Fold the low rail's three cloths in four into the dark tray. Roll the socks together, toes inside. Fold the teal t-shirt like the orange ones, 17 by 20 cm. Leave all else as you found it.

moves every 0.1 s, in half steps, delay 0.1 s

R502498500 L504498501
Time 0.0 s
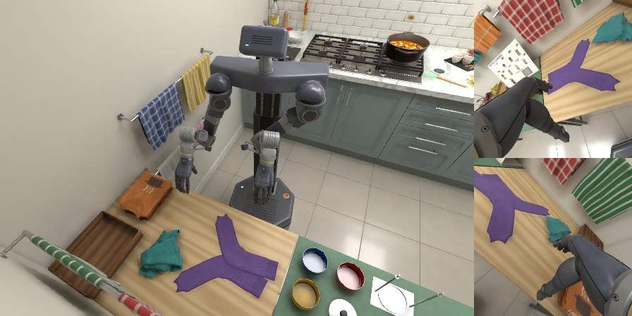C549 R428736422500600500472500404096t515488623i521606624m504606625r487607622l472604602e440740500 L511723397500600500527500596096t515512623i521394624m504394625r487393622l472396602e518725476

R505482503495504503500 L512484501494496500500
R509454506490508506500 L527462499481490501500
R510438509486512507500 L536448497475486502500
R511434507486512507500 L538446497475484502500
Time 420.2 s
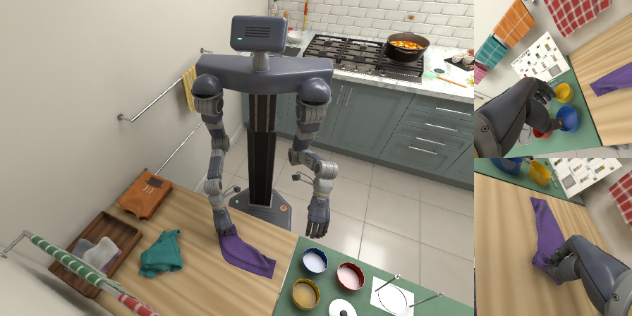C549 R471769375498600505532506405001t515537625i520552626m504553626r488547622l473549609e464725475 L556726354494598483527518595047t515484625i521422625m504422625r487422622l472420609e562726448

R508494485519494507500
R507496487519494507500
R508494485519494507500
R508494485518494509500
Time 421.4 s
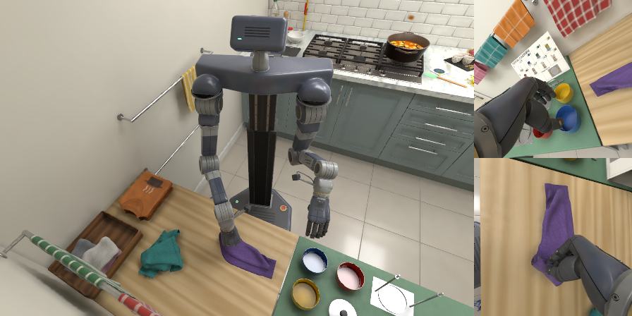C549 R476768366476585546538552424001t515537625i520552626m504553626r488547622l473549609e452721435 L556726354494598483527518595047t515484625i521422625m504422625r487422622l472420609e562726448

R508506485516494508500
R510504486516494508500
R509506488516494508500
R507510487515492508500
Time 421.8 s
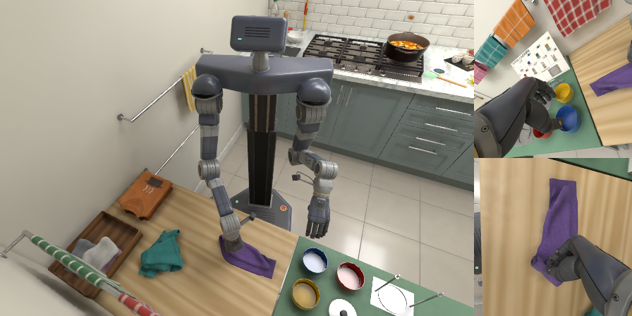C549 R477768363468576556538565434001t515537625i520552626m504553626r488547622l473549609e453715424 L556726354494598483527518595047t515484625i521422625m504422625r487422622l472420609e562726448

R507512487514492510500
R508512485514492510500
R508512485514492510500
R507512487515494508500
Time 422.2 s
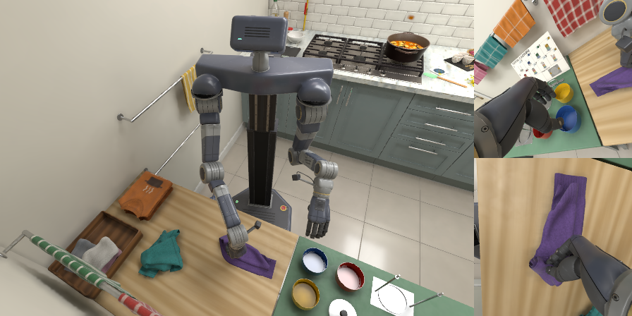C549 R479771360459566562536575444001t515537625i520552626m504553626r488547622l473549609e458708413 L556726354494598483527518595047t515484625i521422625m504422625r487422622l472420609e562726448

R504508493509496504500
hold
R499498504
hold
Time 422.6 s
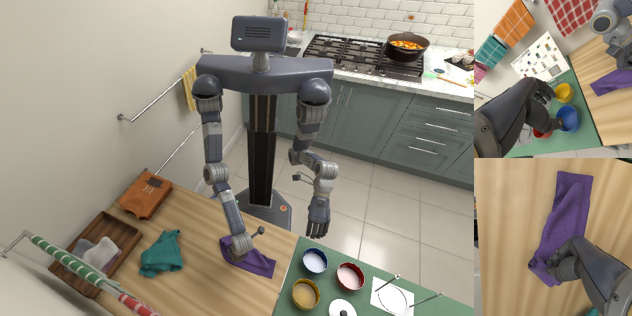C549 R480772358455561565535579450000t515537625i520552626m504553626r488547622l473549609e464701406 L556726354494598483527518595047t515484625i521422625m504422625r487422622l472420609e562726448

hold
hold
R500500502
hold
R500498502t502516494i500492497m500497498r499503501l499503501
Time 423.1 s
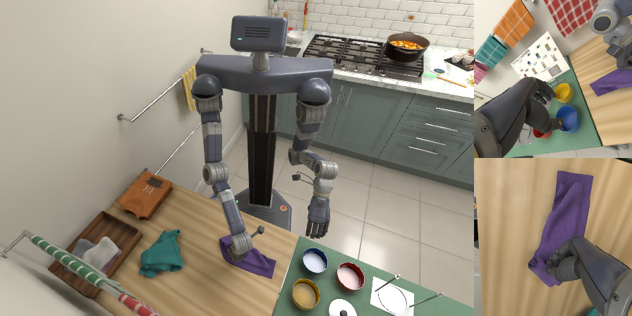C549 R480772359455561565535579450000t515537625i520552626m504553626r488547622l473549609e464701406 L556726354494598483527518595047t515484625i521422625m504422625r487422622l472420609e562726448

R502496500498500500500t501502498i501507501m500507499r499511501l498512501
R502494500496500499500t500489499i501515500m500510498r499520500l499520501
R500494500496500499500t500485500i500517499m500515500r500519499l500517500
R500494500497500497500t500485501i500514499m500513501r501512499l501509499
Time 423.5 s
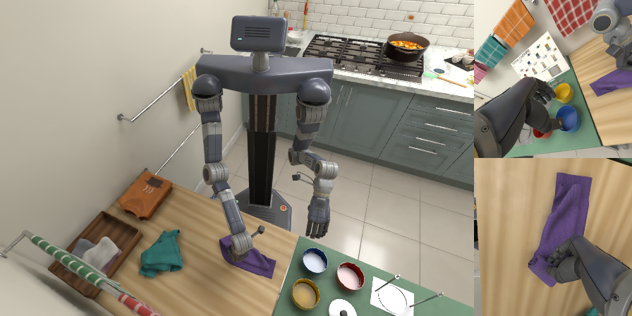C549 R480772358455562564535578449007t515536624i521558627m504558625r487558622l471560610e463702407 L556726354494598483527518595047t515484625i521422625m504422625r487422622l472420609e562726448

R500496500497500497500t500493500i500507499r501506500l501507499
R500496500496500499500t500498500i500502500m500503500
R502494500496500499500
R502494500497500497500
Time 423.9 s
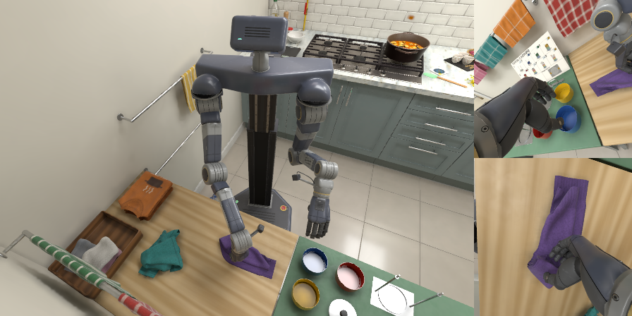C549 R480771358456565562537576447034t515522624i521571625m504571626r488571622l472573609e462703408 L556726354494598483527518595047t515484625i521422625m504422625r487422622l472420609e562726448

R500494500497500497500
R500494498495500497500
R503490497491500494500
R505488495488500491500
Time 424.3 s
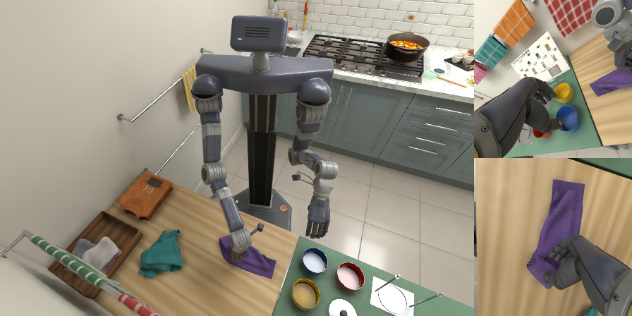C549 R481770357458568560538574444034t515522624i521571626m504571625r488571622l472574609e461704409 L556726354494598483527518595047t515484625i521422625m504422625r487422622l472420609e562726448

R505488495486500490500
R503488497487500493500
R503488495487500493500
R500486498486500490500
